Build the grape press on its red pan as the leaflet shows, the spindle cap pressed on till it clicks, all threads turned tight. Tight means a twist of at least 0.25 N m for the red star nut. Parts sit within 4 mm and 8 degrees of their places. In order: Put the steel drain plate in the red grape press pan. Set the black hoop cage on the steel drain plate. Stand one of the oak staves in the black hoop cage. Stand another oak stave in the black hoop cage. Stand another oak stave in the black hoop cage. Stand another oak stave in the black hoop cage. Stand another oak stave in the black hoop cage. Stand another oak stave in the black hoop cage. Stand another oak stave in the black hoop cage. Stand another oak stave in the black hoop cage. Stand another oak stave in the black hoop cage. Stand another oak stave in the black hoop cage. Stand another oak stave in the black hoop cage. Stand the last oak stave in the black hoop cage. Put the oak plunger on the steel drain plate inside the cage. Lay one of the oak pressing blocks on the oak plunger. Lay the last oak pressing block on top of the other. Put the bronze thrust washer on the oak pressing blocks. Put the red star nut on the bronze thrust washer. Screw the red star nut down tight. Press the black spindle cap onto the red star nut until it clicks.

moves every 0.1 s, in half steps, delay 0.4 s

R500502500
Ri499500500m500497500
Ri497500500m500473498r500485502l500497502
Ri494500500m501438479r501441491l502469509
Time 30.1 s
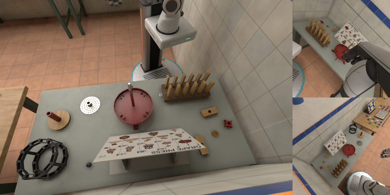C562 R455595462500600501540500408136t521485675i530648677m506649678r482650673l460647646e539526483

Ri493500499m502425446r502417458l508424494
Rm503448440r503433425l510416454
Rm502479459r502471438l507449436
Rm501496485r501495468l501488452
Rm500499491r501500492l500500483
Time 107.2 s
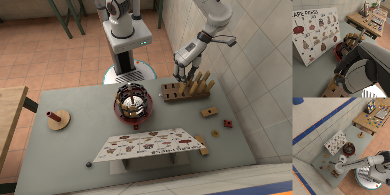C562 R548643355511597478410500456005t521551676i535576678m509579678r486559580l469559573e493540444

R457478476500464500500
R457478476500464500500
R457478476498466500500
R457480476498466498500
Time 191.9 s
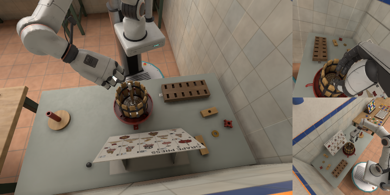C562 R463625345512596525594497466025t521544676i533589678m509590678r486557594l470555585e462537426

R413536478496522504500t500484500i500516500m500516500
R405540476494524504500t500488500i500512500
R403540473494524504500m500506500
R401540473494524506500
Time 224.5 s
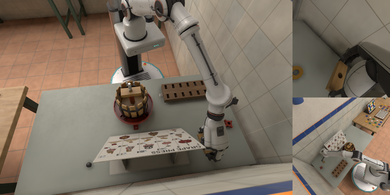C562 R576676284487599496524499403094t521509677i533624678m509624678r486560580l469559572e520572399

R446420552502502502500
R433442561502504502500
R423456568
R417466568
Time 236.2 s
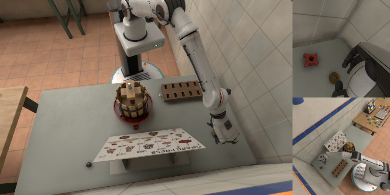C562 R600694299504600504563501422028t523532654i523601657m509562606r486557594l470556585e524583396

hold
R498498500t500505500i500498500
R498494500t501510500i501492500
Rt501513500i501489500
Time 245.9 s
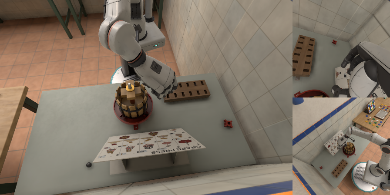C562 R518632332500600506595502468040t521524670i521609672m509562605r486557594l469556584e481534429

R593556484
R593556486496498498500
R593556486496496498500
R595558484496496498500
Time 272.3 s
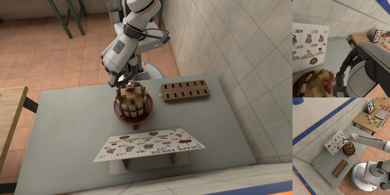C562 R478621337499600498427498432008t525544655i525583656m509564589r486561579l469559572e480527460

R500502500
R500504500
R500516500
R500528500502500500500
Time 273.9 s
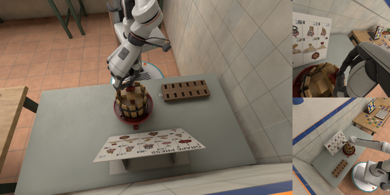C562 R479630338499600501426500432007t524545654i527583657m509564590r486561580l469559573e481527457

R498540504
R500540504
hold
hold
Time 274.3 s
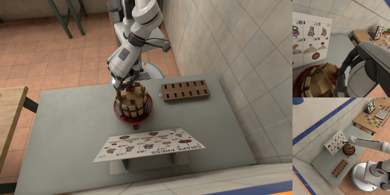C562 R479631338499600500427499432008t523545653i525583656m509564589r486561580l469559572e481527456

R500524504
R500512504
R500500504
R500492504
R500492504
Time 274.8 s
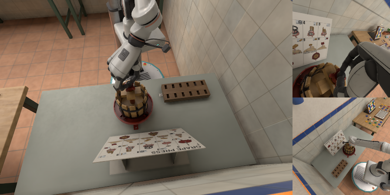C562 R479632338499600499427499432008t523544652i526583655m509564589r486561580l469559572e481527456

R500494502t502518493i504480489
hold
hold
Rt501509496i502489494
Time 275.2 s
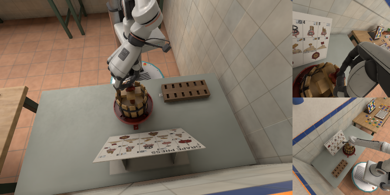C562 R479631338499600501426500432007t524546654i525584658m509564589r486561580l469559572e481527457

R500498502t500500499i500499500
Rt500499500i500501500
Rt500498500i500501500
Rt500498500i500502499
Rt500497500i500502499
R500500500t500499500i500503499m500499503r500499502l500499502
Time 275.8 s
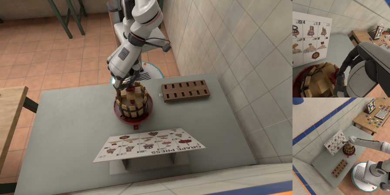C562 R479630338499600501426500432008t524545654i525585659m509564589r486561580l469559572e481527457

R500482500t500494500i499507499m500499507r500497504l501498505
R500460502t499489502i499511499m500498510r500496505l500498504
R500440510t496486509i497514504m499499510r500498509l501498508
R499430520t496487517i497515515m499500508
R496430542t498488518i498510517r500500506l501499505
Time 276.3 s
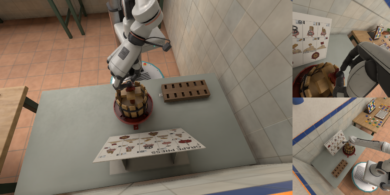C562 R479630338499600501426500432012t524542654i525589658m509563591r486560581l469559573e481527458

R495434560m500500503l500500503
R497440570t501498504i500503505r500500503
R497446572t501500500m500500501
R497458560
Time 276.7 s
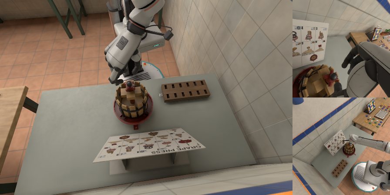C562 R479616341499600501426500432039t521525668i521608669m509562603r486557590l470556582e479526467

R498468546
R499484524
R500496508
hold
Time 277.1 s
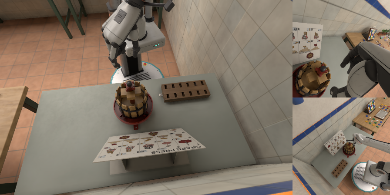C562 R478603356499600500426499432045t522521676i521612677m509561605r486557594l469556584e474528483

hold
hold
hold
hold
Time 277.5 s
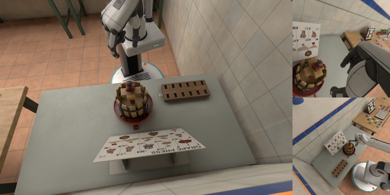C562 R478599361499600500426500432046t522520675i521613677m509562605r486557594l469556584e474529486

hold
hold
hold
hold
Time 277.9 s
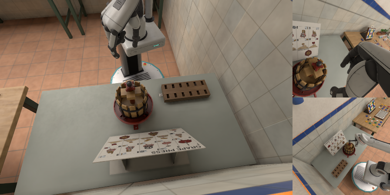C562 R478600361499600501426500432046t522520675i521613677m509562605r486557594l469556584e474529486

hold
hold
hold
hold
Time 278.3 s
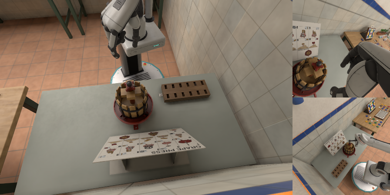C562 R478600361499600501426500432046t522520675i521613677m509562605r486557594l469556584e474529486

hold
hold
hold
hold
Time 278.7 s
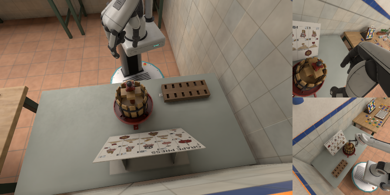C562 R478600361499600501426500432046t522520675i521613677m509562605r486557594l469556584e474529486

done
